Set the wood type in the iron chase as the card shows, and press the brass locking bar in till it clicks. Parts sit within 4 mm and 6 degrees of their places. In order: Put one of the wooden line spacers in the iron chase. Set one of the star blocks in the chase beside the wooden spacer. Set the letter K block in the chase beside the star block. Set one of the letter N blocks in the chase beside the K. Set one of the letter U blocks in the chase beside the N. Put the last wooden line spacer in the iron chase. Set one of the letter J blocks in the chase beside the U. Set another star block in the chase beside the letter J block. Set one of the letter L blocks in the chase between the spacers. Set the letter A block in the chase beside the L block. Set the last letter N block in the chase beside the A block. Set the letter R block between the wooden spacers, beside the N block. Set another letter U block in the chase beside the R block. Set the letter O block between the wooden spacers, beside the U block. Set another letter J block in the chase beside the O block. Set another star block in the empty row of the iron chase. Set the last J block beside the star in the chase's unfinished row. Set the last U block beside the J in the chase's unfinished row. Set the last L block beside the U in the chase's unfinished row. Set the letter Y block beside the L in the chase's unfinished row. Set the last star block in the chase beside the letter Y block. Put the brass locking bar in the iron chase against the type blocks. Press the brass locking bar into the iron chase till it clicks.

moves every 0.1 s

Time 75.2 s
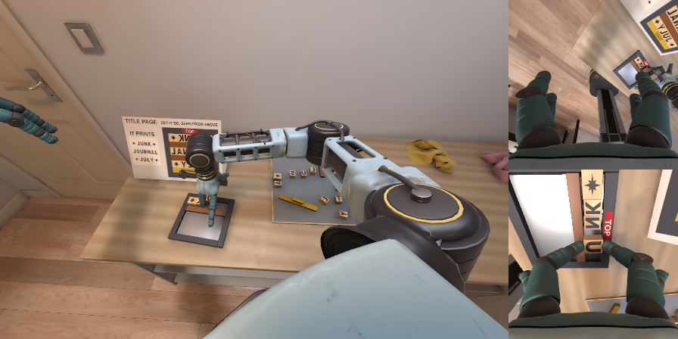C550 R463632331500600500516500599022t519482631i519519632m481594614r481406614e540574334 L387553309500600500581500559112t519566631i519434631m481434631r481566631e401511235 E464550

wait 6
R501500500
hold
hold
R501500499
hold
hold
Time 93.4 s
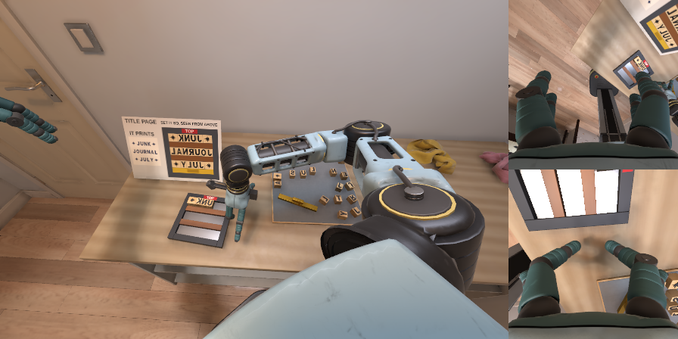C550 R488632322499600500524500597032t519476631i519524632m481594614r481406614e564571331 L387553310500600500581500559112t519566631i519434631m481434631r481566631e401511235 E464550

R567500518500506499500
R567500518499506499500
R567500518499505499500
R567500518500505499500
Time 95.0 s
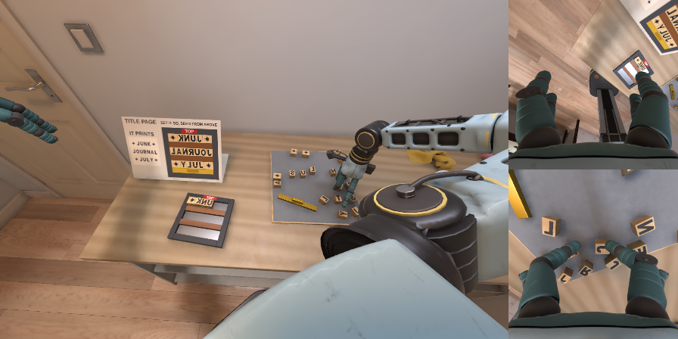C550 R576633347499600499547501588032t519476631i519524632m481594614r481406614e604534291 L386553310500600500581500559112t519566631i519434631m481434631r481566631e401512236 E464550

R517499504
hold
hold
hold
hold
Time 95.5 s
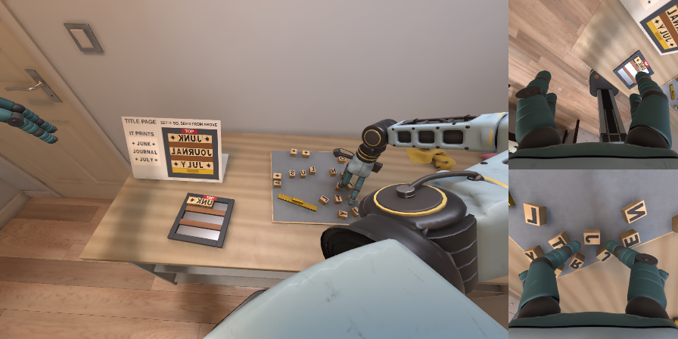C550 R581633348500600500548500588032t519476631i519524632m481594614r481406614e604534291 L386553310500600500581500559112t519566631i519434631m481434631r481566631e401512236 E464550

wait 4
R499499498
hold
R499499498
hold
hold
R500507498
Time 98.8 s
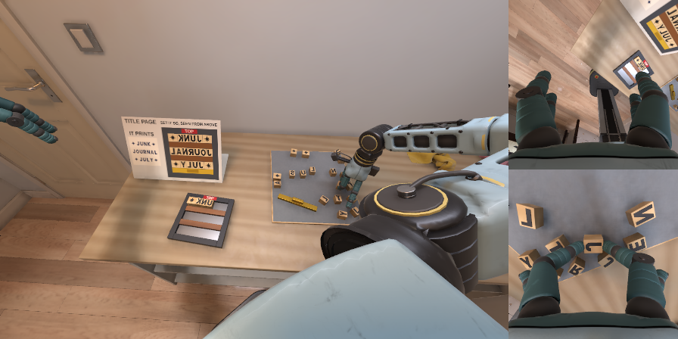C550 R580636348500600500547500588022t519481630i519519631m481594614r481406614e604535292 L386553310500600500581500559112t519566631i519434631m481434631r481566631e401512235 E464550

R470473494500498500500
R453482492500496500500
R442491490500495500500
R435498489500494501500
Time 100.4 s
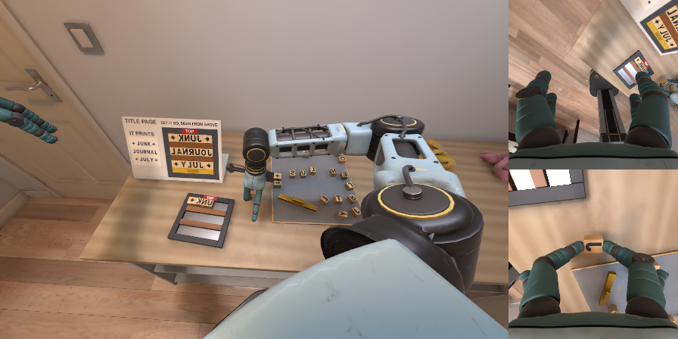C550 R495632335500600500524500597022t519482630i519519631m481594614r481406614e573566328 L387553310500600500581501559112t519566631i519434631m481434631r481566631e401511235 E464550

R434500488500494501500
R439501489500495500500
R446500490501496501500e446511508
R459500492501497501500
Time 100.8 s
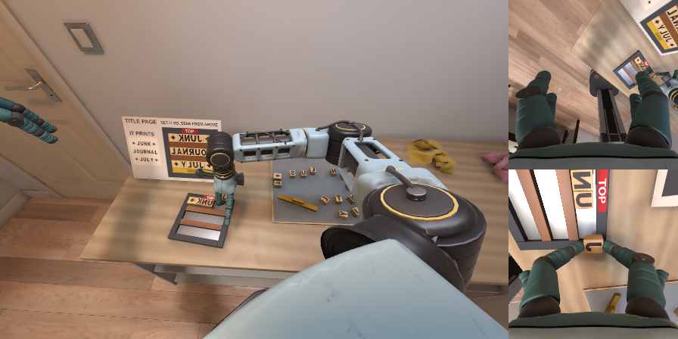C550 R476632332501600499519501598022t519482630i519519631m481594614r481406614e552573333 L387553310500600500581500559112t519566631i519434631m481434631r481566631e401511235 E464550

R471500495501497501500
R484500497
hold
hold
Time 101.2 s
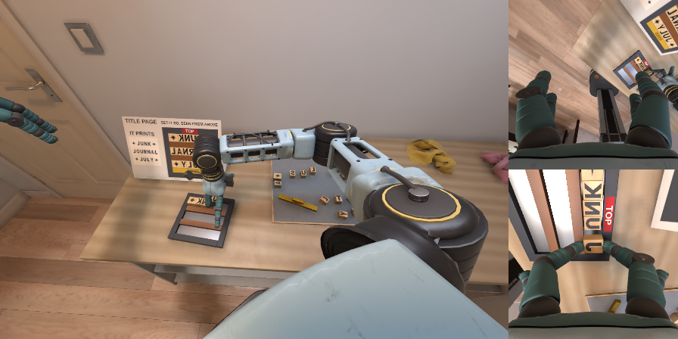C550 R468632331501600500516500599022t519482630i519519631m481594614r481406614e544574334 L387553309500600500581500559112t519566631i519434631m481434631r481566631e401511235 E464550

hold
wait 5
R502500499
hold
hold
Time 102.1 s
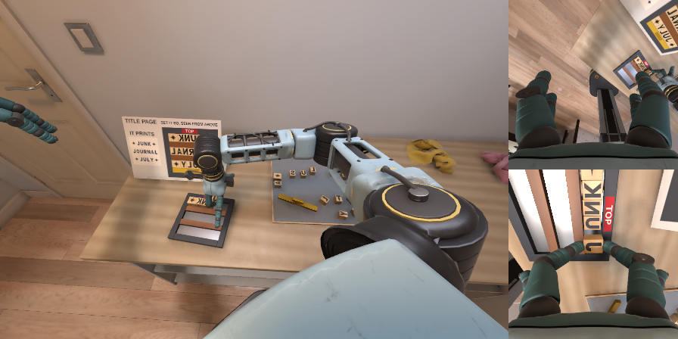C550 R468632331500600500516500599022t519482630i519519631m481594614r481406614e545574334 L387553310500600500581500559112t519566631i519434631m481434631r481566631e401511235 E464550

hold
R500504500
R500510500
R500514500
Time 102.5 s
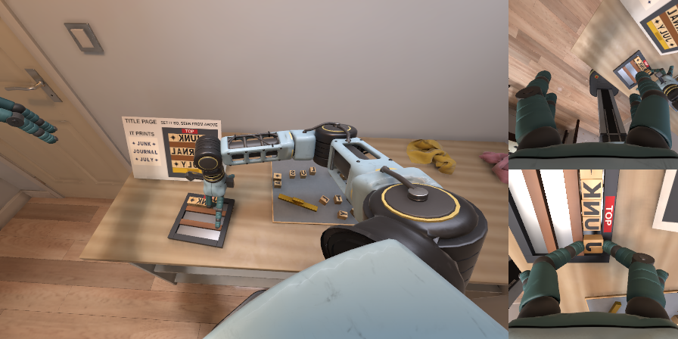C550 R468634331500600500516500599022t519482630i519519631m481594614r481406614e545575334 L387553310500600500581500559112t519566631i519434631m481434631r481566631e401511235 E464550

R500515499
R501514499
R500511499
R499507499
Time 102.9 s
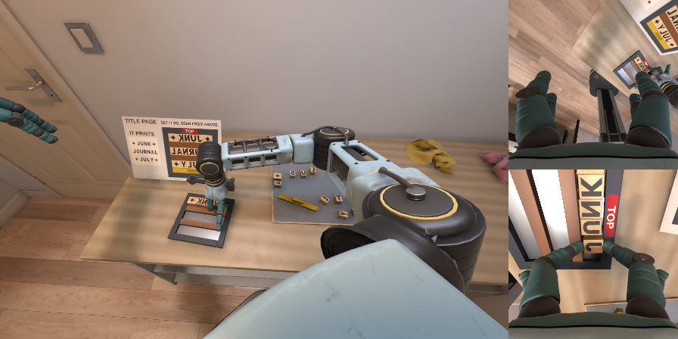C550 R468639331500600500516500599022t519482630i519519631m481594614r481406614e544577333 L387553310500600500581500559112t519566631i519434631m481434631r481566631e401511235 E464550

R497504499
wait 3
R500499499
hold
hold
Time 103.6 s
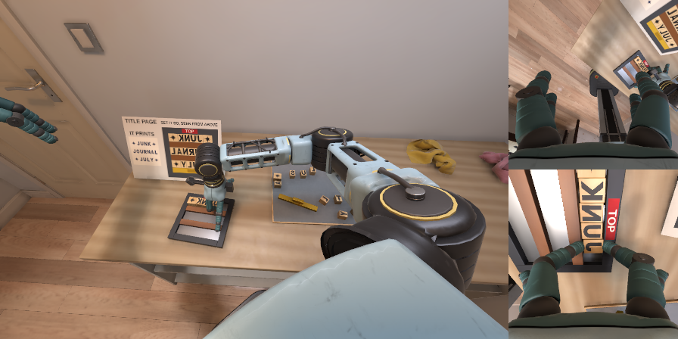C550 R467640331500600500516500599022t519482630i519519631m481594614r481406614e543577333 L387553310500600500581500559112t519566631i519434631m481434631r481566631e401511235 E464550

Rt500495500i500507500
Rt500492500
Rt500491500
Rt500497501
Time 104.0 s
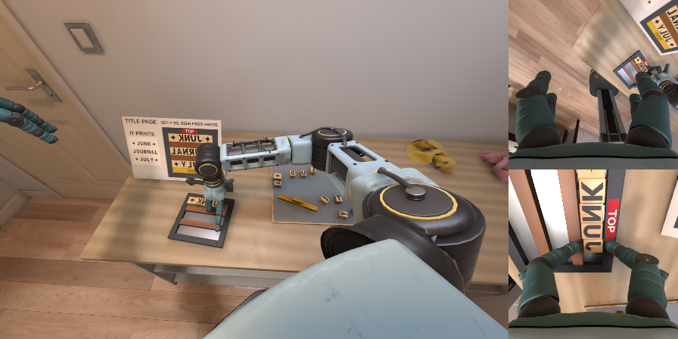C550 R467640331500600500516500599035t519474630i519525631m481594614r481406614e543577333 L387553310500600500581500559112t519566631i519434631m481434631r481566631e401511235 E464550

Rt500501501i500499500
Rt500503501
hold
hold
hold
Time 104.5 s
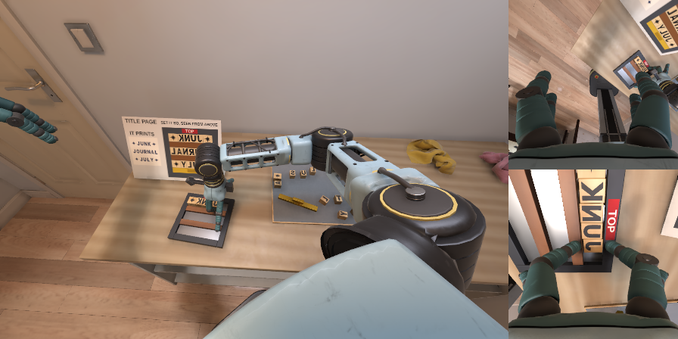C550 R467640331500600500516500599032t519476631i519524631m481594614r481406614e543577333 L387553310500600500581500559112t519566631i519434631m481434631r481566631e401511235 E464550

R501490500
R503481502500502500500
R515478512500509500500
R529482523500519500500
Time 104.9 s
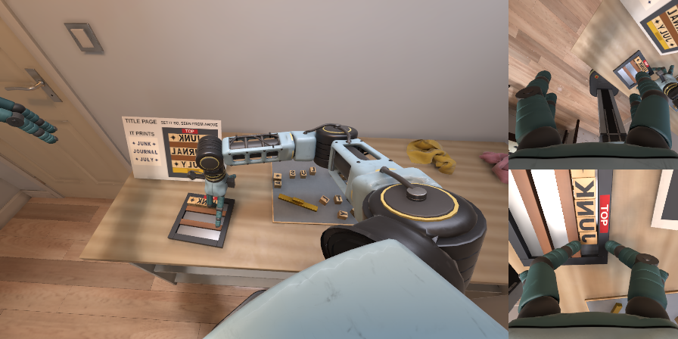C550 R470634333500600500522500598032t519476631i519524631m481594614r481406614e545576333 L387553310500600500581500559112t519566631i519434631m481434631r481566631e401511235 E464550

R542489534500527500500
R550495540500532500500e542486497
R552498543500534500500
R553499543500534500500
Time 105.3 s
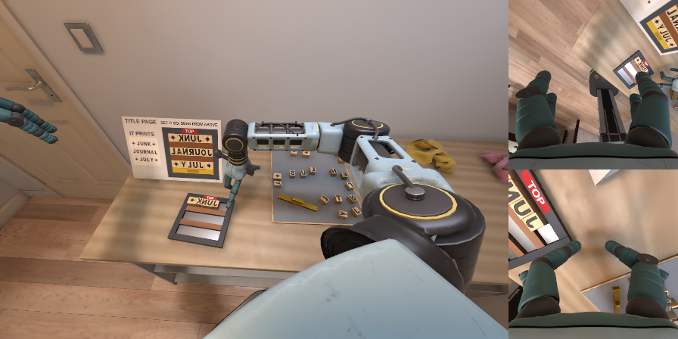C550 R486632347499600500556501583032t519476631i519524631m481594614r481406614e560571332 L387553309500600500581500559112t519566631i519434631m481434631r481566631e401511235 E464550

R553500543500534499500
R553500543500534499500
R553500543500535499500
R553500543500535499500
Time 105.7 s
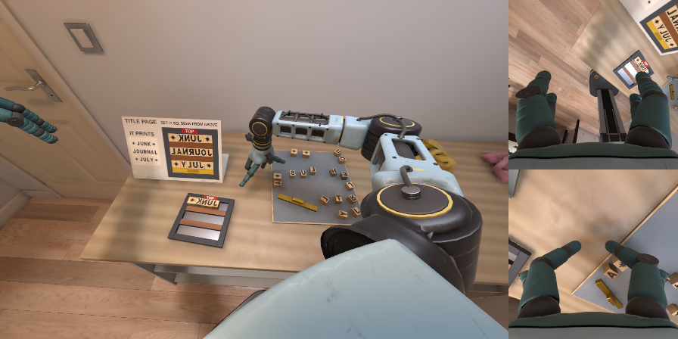C550 R504633362500600499585501553032t519476631i519524631m481594614r481406614e571567329 L387553310500600500581500559112t519566631i519434631m481434631r481566631e401511235 E464550

R553500543501534499500
R552500543501534500500
R552500543501534500500
R552500542501534500500
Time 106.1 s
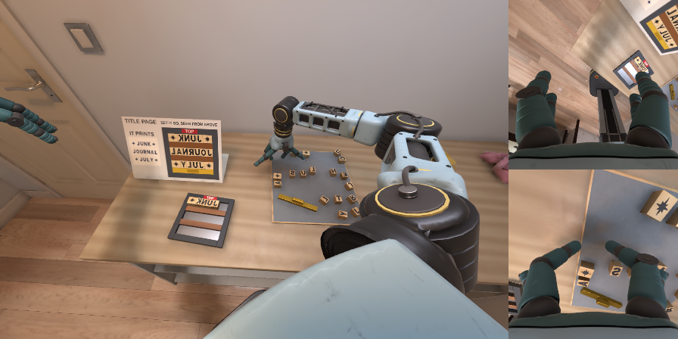C550 R523633378499600499599501514032t519476631i519524631m481594614r481406614e577564326 L387553310500600500581500559112t519566631i519434631m481434631r481566631e401511235 E464550

R548500539501531499500
R542499534501528499500e498497502
R532499526500521499500
R523499518501515499500
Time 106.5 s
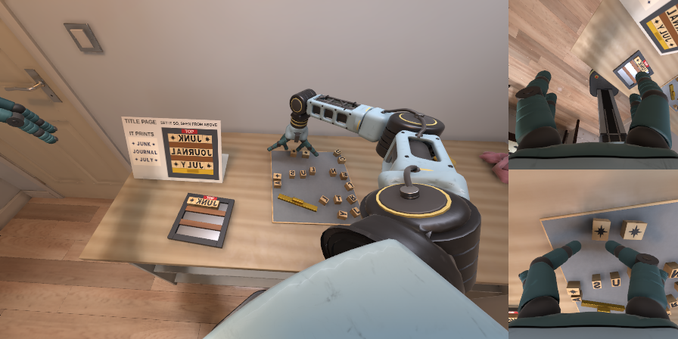C550 R536633389499600499599500485032t519476631i519524631m481594614r481406614e578563326 L387553310500600500581500559112t519566631i519434631m481434631r481566631e401511235 E464550

R513499509501509499500
hold
R501499500
hold
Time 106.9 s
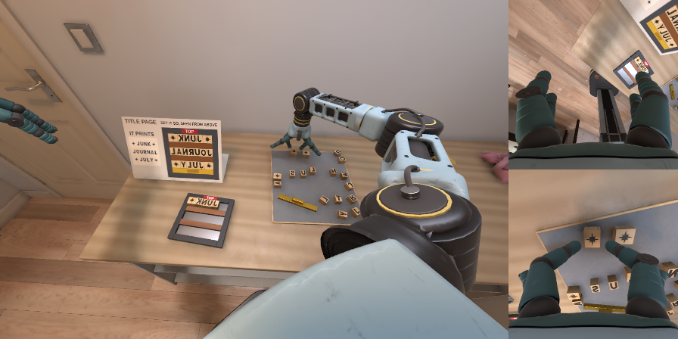C550 R539633391500600500597500477032t519476631i519524631m481594614r481406614e577563326 L387553309500600500581500559112t519566631i519434631m481434631r481566631e401511235 E464550

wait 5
R499498498
hold
hold
hold
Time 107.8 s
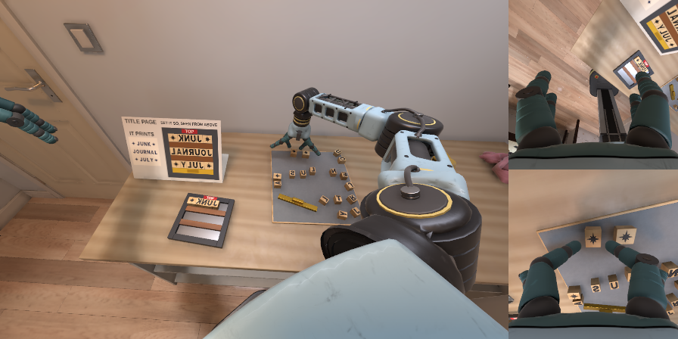C550 R539633391500600500597500477032t519476631i519524631m481594614r481406614e577563326 L387553309500600500581500559112t519566631i519434631m481434631r481566631e401511235 E464550

R500507498
R500514498
R500518498
R500515498
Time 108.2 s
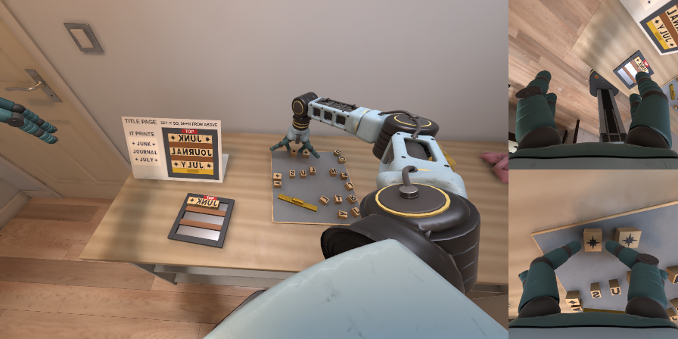C550 R539637391500600500597500477032t519476631i519524631m481594614r481406614e576564327 L387553310500600500581500559112t519566631i519434631m481434631r481566631e401511235 E464550

R500510498
hold
hold
hold
Rt500506500i500494500
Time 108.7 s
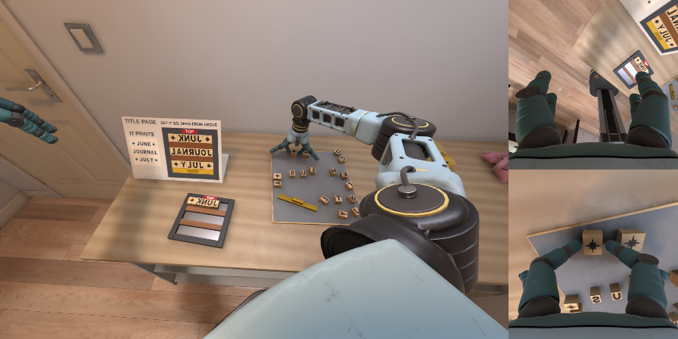C550 R539640391500600500597500477032t519476631i519524631m481594614r481406614e576565327 L387553309500600500581500559112t519566631i519434631m481434631r481566631e401511235 E464550

hold
hold
Ri500497500
Rt500503499i500495499
Rt500504499i500493499
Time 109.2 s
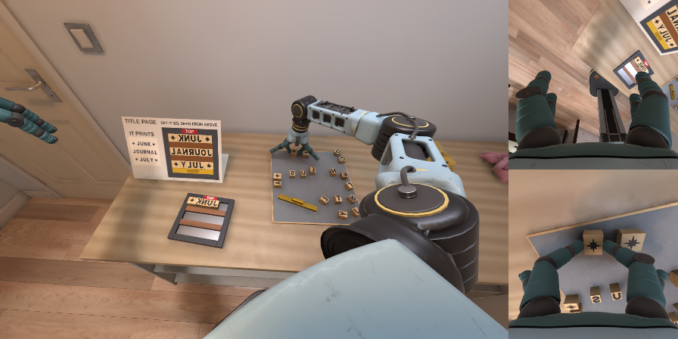C550 R539640391500600500597500477023t519481631i519520632m481594614r481406614e576565327 L387553309500600500581500559112t519566631i519434631m481434631r481566631e401511235 E464550

Rt500505498i500492498
Rt500506498i500491498
Ri500490497
Rt500506498
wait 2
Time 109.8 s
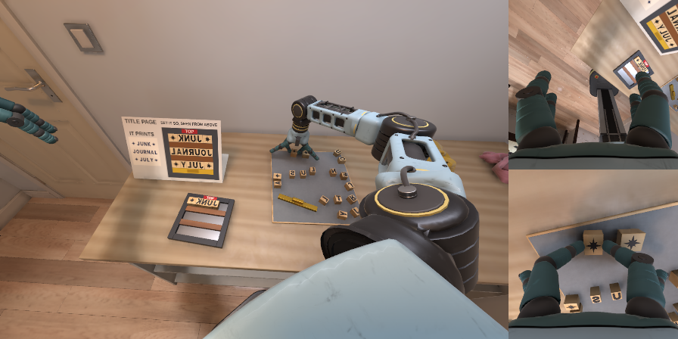C550 R539640391500600500597500477022t519482631i519519632m481594614r481406614e576565327 L387553309500600500581500559112t519566631i519434631m481434631r481566631e401511235 E464550

R499490499
R498480497500498500500
R490473489500492500500
R479473478500484500500
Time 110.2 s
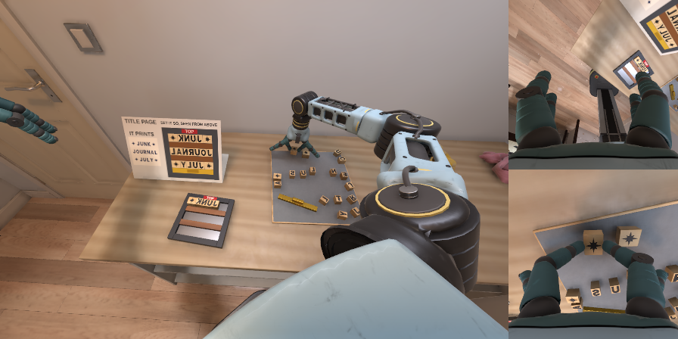C550 R538635390500600500598500480022t519482631i519519632m481594614r481406614e577564326 L387553309500600500581500559112t519566631i519434631m481434631r481566631e401511235 E464550

R467481467500476500500
R458490459500470500500
R453498454499466500500
R451501452499465500500
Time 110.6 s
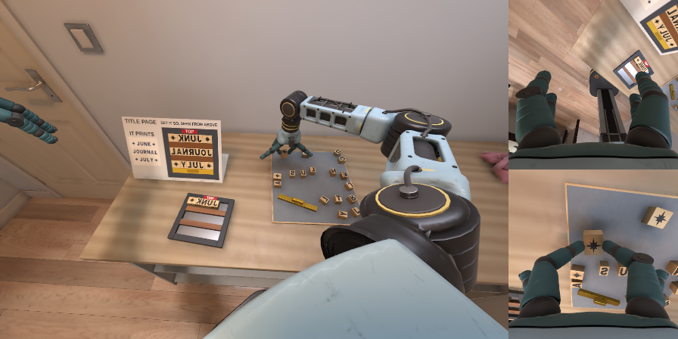C550 R527630380501600501600499507022t519482631i519519632m481594614r481406614e579562325 L387553309500600500581500559112t519566631i519434631m481434631r481566631e401511235 E464550

R450501451499464501500e489506506
R451501451499464501500e487506507
R451501451499464501500e482508509
R451501452499464500500
